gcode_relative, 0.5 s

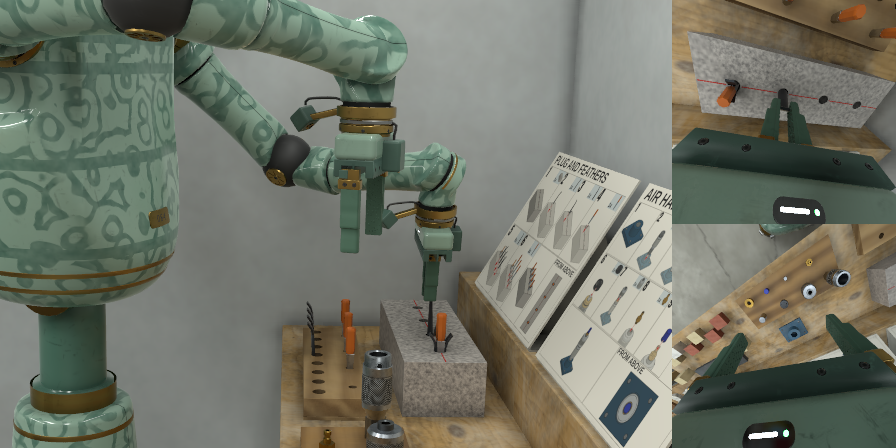R 471 -130 344, 0 0 -100, 0 100 0, 110. L 485 313 169, -5 13 -99, -31 94 14, 12. Base. Camera 722 -1196 548, -25 95 -17, 96 26 3

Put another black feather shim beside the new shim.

T2 G91 G1 X-4.7 Y11.7 Z-34.8 A-7.7 B-2.4 C0.2 S0.1
